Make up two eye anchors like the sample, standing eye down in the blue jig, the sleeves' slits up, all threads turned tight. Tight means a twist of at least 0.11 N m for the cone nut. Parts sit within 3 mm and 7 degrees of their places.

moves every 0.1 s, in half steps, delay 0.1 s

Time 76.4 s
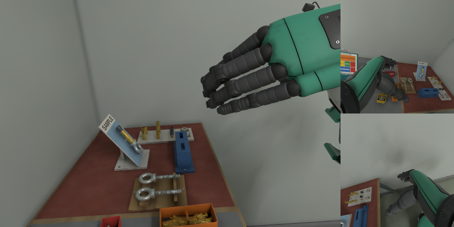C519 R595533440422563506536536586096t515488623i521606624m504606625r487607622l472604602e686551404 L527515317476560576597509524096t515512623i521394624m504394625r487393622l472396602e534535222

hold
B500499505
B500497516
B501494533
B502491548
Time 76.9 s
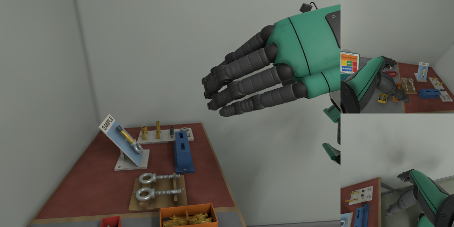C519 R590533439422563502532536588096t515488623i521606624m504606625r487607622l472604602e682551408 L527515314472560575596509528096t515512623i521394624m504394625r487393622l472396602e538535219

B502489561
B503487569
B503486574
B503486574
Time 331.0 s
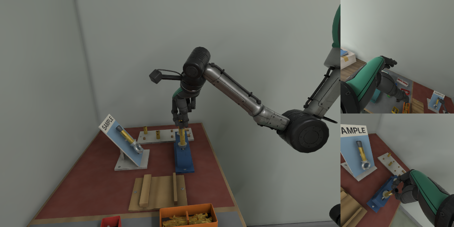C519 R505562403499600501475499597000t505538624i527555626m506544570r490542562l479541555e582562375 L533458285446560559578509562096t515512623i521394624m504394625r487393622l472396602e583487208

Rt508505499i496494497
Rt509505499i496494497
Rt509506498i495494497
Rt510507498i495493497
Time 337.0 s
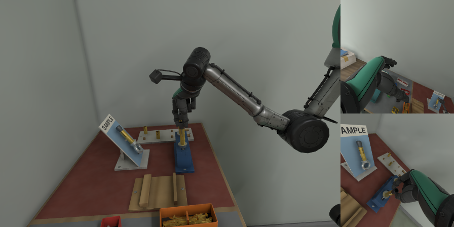C519 R505562403499600501475499597000t506537624i526556626m506544570r490542562l479541555e582562375 L533458285446560559578509562096t515512623i521394624m504394625r487393622l472396602e583487208

Rt509506498i495494497
Rt510506498i495493497
Rt510507497i495493497
Rt510509497i496492497
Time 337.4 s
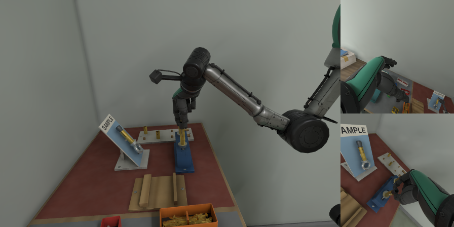C519 R505562403499600501475499597003t510533624i520559626m506544570r490542562l479541555e582562375 L533458285446560559578509562096t515512623i521394624m504394625r487393622l472396602e583487208

Rt509510497i497491497
hold
Rt503499500i498502500
Rt502496500i499505500
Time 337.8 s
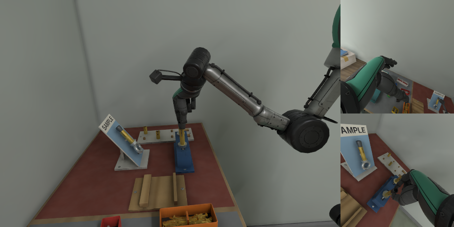C519 R505562403499600501475499597005t516532625i516560626m506544570r490542562l479541555e582562375 L533458285446560559578509562096t515512623i521394624m504394625r487393622l472396602e583487208

Rt500496500
R500500500t495497500i504503500
Rt490501500i510499500
Rt487505500i512495500
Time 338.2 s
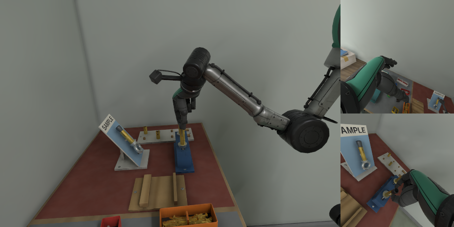C519 R505562403499600501475499597011t512528625i520564626m506544570r490542562l479541555e582562375 L533458285446560559578509562096t515512623i521394624m504394625r487393622l472396602e583487208

Rt490507499i509493499
Rt497508499i503493499
Rt504509499i497491498
Rt508510499i495490498
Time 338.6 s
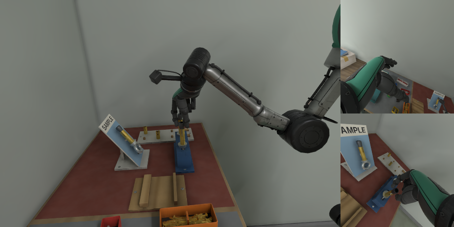C519 R505562403499600501475499597000t504537624i528556625m506544570r490542562l479541555e582562375 L533458285446560559578509562096t515512623i521394624m504394625r487393622l472396602e583487208

Rt508506499i495493498
Rt508505499
Rt509505499i496494497
Ri496494497
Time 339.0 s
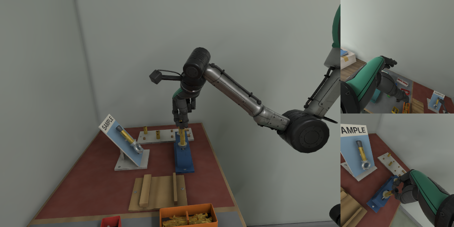C519 R505562403499600501475499597000t506536624i525556626m506544570r490542562l479541555e582562375 L533458285446560559578509562096t515512623i521394624m504394625r487393622l472396602e583487208

Rt510506498i495494497
Rt510507497i495493497
Rt510508497i495492497
Rt509509497i496491497
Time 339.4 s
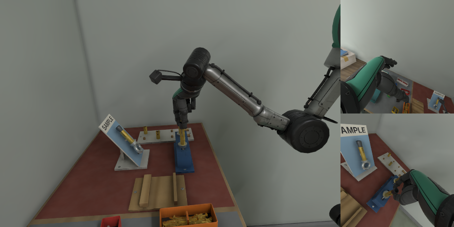C519 R505562403499600501475499597004t511533624i519559626m506544570r490542562l479541555e582562375 L533458285446560559578509562096t515512623i521394624m504394625r487393622l472396602e583487208

Rt508510497
Rt504500500i498501500
Rt502497500i499504500
Rt501496500i499505500
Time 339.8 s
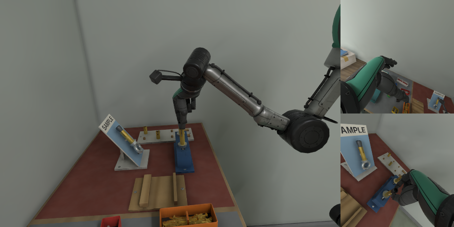C519 R505562403499600501475499597007t516531624i515561626m506544570r490542562l479541555e582562375 L533458285446560559578509562096t515512623i521394624m504394625r487393622l472396602e583487208

Rt498497500i503503500
R500500500t492499500i508501500
Rt487504500i512497500
Rt488506500i511494500
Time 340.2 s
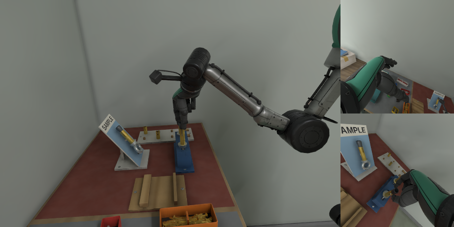C519 R505562403499600501475499597010t509529625i523563626m506544570r490542562l479541555e582562375 L533458285446560559578509562096t515512623i521394624m504394625r487393622l472396602e583487208

Rt494507499i505493499
Rt502509499i499492498
Rt507510499i495490498
Rt508509499i495491498
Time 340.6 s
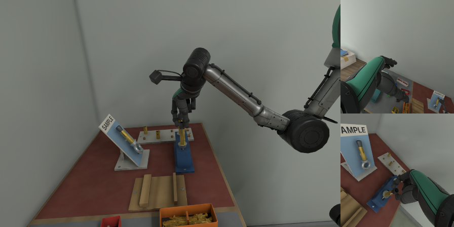C519 R505562403499600501475499597000t505538624i527555625m506544570r490542562l479541555e582562375 L533458285446560559578509562096t515512623i521394624m504394625r487393622l472396602e583487208

Rt508505499i496493498
Rt508505499i496494497
Rt508505499i495494497
Rt509506498i495494497
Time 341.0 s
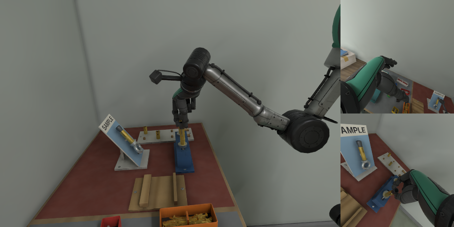C519 R505562403499600501475499597000t506536624i525556626m506544570r490542562l479541555e582562375 L533458285446560559578509562096t515512623i521394624m504394625r487393622l472396602e583487208

Rt510507498i495493497
Rt510508497i495493497
Rt510509497i496492497
Rt509510497i497491497
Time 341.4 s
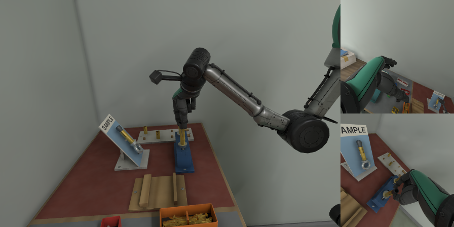C519 R505562403499600501475499597004t512533624i518560626m506544570r490542562l479541555e582562375 L533458285446560559578509562096t515512623i521394624m504394625r487393622l472396602e583487208

hold
Rt503498500i499502500
Rt501495500i499505500
Rt499496500i501504500
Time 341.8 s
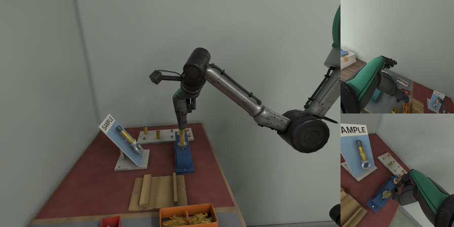C519 R505562403499600501475499597008t517530625i516562626m506544570r490542562l479541555e582562375 L533458285446560559578509562096t515512623i521394624m504394625r487393622l472396602e583487208

Rt494498500i505502500
Rt489502500i511498500
Rt487506500i512495500
Rt491507499i508494499
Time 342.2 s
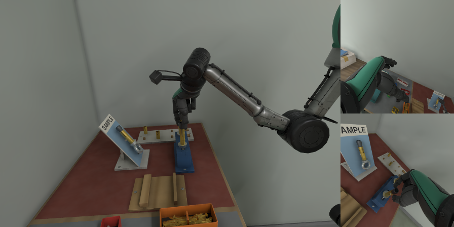C519 R505562403499600501475499597007t506530625i526562626m506544570r490542562l479541555e582562375 L533458285446560559578509562096t515512623i521394624m504394625r487393622l472396602e583487208

Rt498508499i501493499
Rt506509499i496491498
Rt508510499i494490498
Rt509505499i496493498
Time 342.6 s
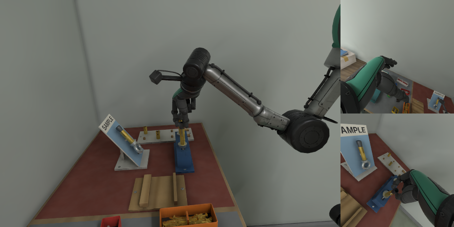C519 R505562403499600501475499597000t505538624i527555625m506544570r490542562l479541555e582562375 L533458285446560559578509562096t515512623i521394624m504394625r487393622l472396602e583487208

Ri496494498
Rt509505499i496494497
Rt509506498i496494497
Rt509507498i495493497
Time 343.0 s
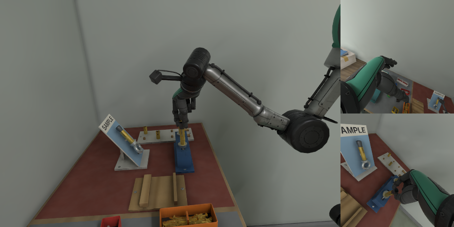C519 R505562403499600501475499597001t507535624i524557626m506544570r490542562l479541555e582562375 L533458285446560559578509562096t515512623i521394624m504394625r487393622l472396602e583487208

Rt510508497i495493497
Rt510508497i495492497
Rt510510497
hold
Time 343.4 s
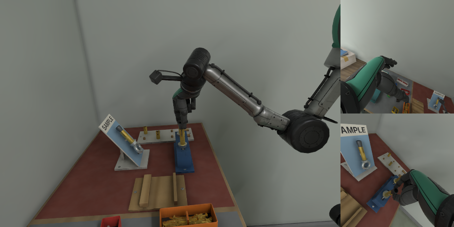C519 R505562403499600501475499597004t514532624i517559626m506544570r490542562l479541555e582562375 L533458285446560559578509562096t515512623i521394624m504394625r487393622l472396602e583487208

Rt503499500i499501500
Rt501496500i498505500
R500500500i499505500
Rt496497500i503503500
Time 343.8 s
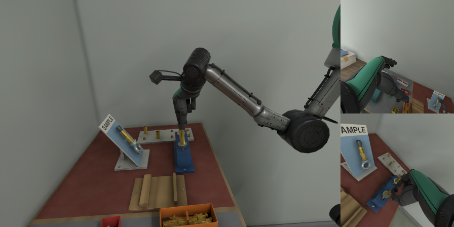C519 R505562403499600501475499597009t517529624i515563626m506544570r490542562l479541555e582562375 L533458285446560559578509562096t515512623i521394624m504394625r487393622l472396602e583487208

Rt491501500i509500500
Rt487504500i512496500
Rt489507500i511494500
Rt495507499i504493499
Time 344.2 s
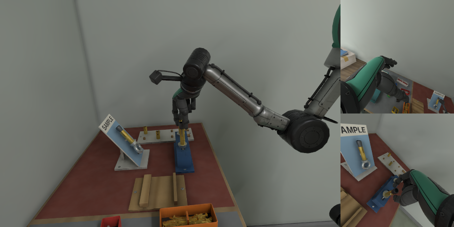C519 R505563403499600501475499597005t504532625i528561626m506544570r490542562l479541555e582562375 L533458285446560559578509562096t515512623i521394624m504394625r487393622l472396602e583487208

Rt503509499i498491498
Rt508510498i494490497
Rt509506499i495493498
hold
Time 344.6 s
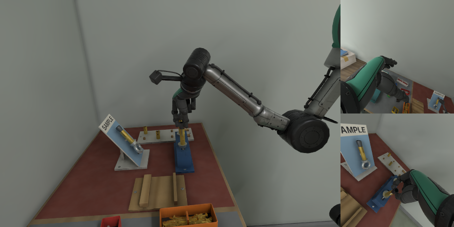C519 R505563403499600501475499597000t505538624i526555625m506544570r490542562l479541555e582562375 L533458285446560559578509562096t515512623i521394624m504394625r487393622l472396602e583487208

Rt508505499i496494498
Rt509506499i496494497
Rt509506498i495493497
Rt510507498i495493497
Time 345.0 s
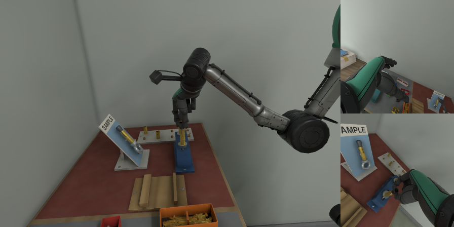C519 R505562403499600501475499597001t507535624i523558626m506544570r490542562l479541555e582562375 L533458285446560559578509562096t515512623i521394624m504394625r487393622l472396602e583487208

Rt510508497i495492497
Rt510509497i496492497
Rt509510497i497491497
Rt504500500i497501500
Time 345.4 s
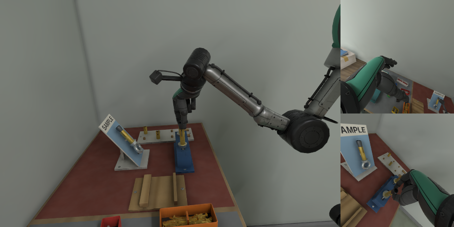C519 R505563403499600501475499597004t515532624i517559626m506544570r490542562l479541555e582562375 L533458285446560559578509562096t515512623i521394624m504394625r487393622l472396602e583487208

Rt502497500i499503500
Rt501496500i499505500
Rt499497500i502504500
R500500500t493499500i506502500
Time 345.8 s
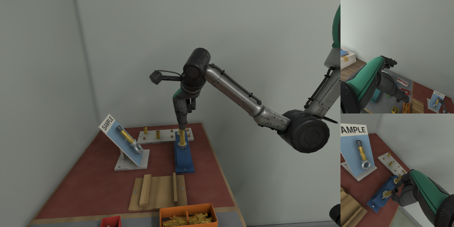C519 R505563403499600501475499597010t516529625i516564626m506544570r490542562l479541555e582562375 L533458285446560559578509562096t515512623i521394624m504394625r487393622l472396602e583487208

Rt488503500i511497500
Rt487506500i512494500
Rt493507499i507493499
Rt500508499i500492499
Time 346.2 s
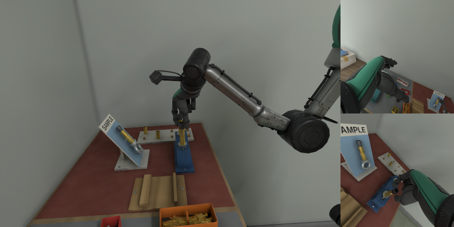C519 R505563403499600501475499597003t503533625i529559626m506544570r490542562l479541555e582562375 L533458285446560559578509562096t515512623i521394624m504394625r487393622l472396602e583487208

Rt506510499i495491498
Rt508510499i494490498
Rt509505500i496493498
Rt508505499i496494497
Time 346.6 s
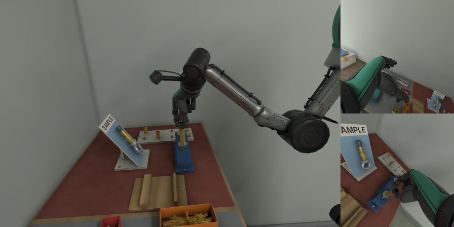C519 R505562403499600501475499597000t505537624i526556626m506544570r490542562l479541555e582562375 L533458285446560559578509562096t515512623i521394624m504394625r487393622l472396602e583487208

Rt509505499
Rt509506498i495494497
Rt510507497i495493497
Rt510507497i495493497
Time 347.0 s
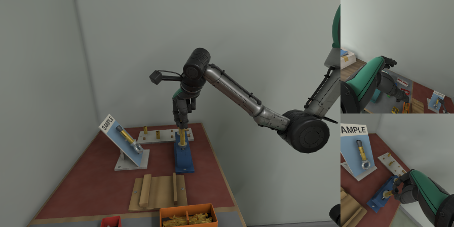C519 R505563403499600501475499597002t508534624i522558626m506544570r490542562l479541555e582562375 L533458285446560559578509562096t515512623i521394624m504394625r487393622l472396602e583487208

Rt510509497i496492497
Rt509510497i497491497
hold
Rt503507498i500493498
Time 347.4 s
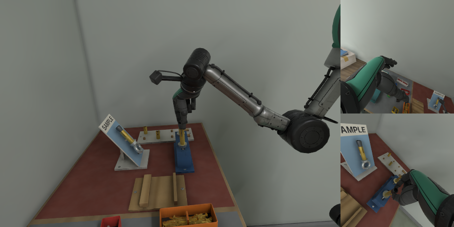C519 R505563403499600501475499597004t515533624i516560626m506544570r490542562l479541555e583562375 L533458285446560559578509562096t515512623i521394624m504394625r487393622l472396602e583487208

Rt502500499i500500499
Rt502495500i500505500
Ri499505500
Rt501497500i500504500
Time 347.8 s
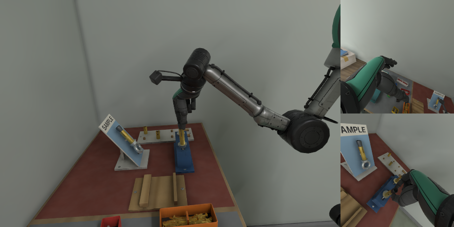C519 R505563403499600501475499597010t517529624i516563626m506544570r490542562l479541555e582562375 L533458285446560559578509562096t515512623i521394624m504394625r487393622l472396602e583487208

Rt499499500
hold
Rt501500500
Rt500501500m500500502r500499501l500499501
Rt498500500i499500500m500499504r500498504l500498503
Rt498500500
Rt499504500i500496500l500499503
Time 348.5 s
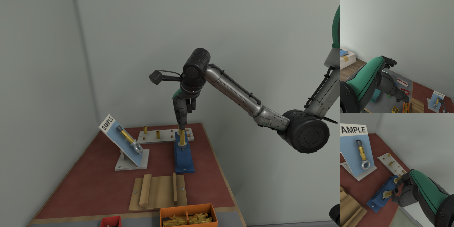C519 R505563403499600501475499597011t516528624i515565625m506543573r490541565l479539558e582562375 L533458285446560559578509562096t515512623i521394624m504394625r487393622l472396602e583487208

Ri500495500m500500501
Rt500504500i501495500
Rt500502500i501495500
Rt500502499i500497499
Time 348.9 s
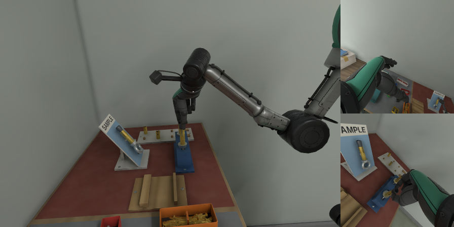C519 R505563403499600501475499597006t515531625i516561626m506543574r490540566l479539560e582562375 L533458285446560559578509562096t515512623i521394624m504394625r487393622l472396602e583487208

Rt500507498i500493498m500500498r500500498l500501498
Rt501509497i501492497m500500497r500500497l501500497
Rt500509498m500500497l501501497
Ri501492497m500500497r500500497l501501497
Rm500500497r500500497
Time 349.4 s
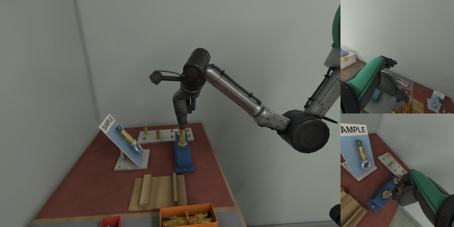C519 R505563403499600501475499597005t515532624i516560625m506543571r490540563l479539557e582562375 L533458285446560559578509562096t515512623i521394624m504394625r487393622l472396602e583487208

Rm500500497r500500497l500500498
Rt501509498m500500497r500500497l500500498
hold
Rm500500497r500501497l500501498
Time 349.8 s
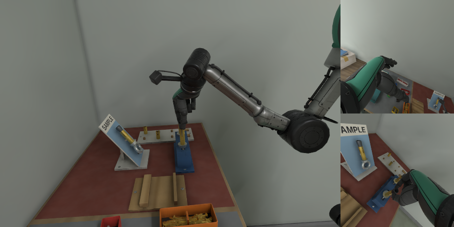C519 R505563403499600501475499597005t515532624i516560625m507544567r491540559l479540553e582562375 L533458285446560559578509562096t515512623i521394624m504394625r487393622l472396602e583487208

hold
Rm500500497l500501498
Rm500501498r499501499
hold
hold
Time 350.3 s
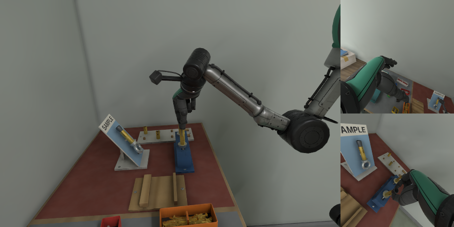C519 R505563403499600501475499597005t515532624i516560625m507545563r490542556l478542551e582562375 L533458285446560559578509562096t515512623i521394624m504394625r487393622l472396602e583487208

Rm500501499r500501499l500501500
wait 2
Rt501506498i501494498m500500501r500499501l500499501
Rt500497500i500503500m500499502r500499502
Rt499495500i501505500m500499503r500499503l501499502
Rt495497500i505503500m500500503l501500502
Rt490501500i509500500m500500503r500500502
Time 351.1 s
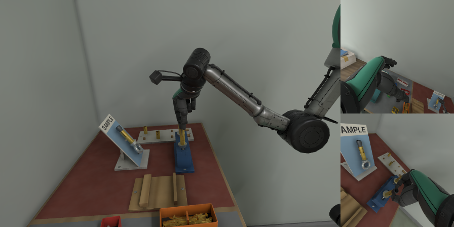C519 R505563403499600501475499597011t514529624i517564625m507545566r490541559l479541553e582562375 L533458285446560559578509562096t515512623i521394624m504394625r487393622l472396602e583487208

Rt488505500i511495500r500500502l500500502
Rt491507500i508494500
Rt498507500i503493500m500500501
Rt504509499i497491498r500500501
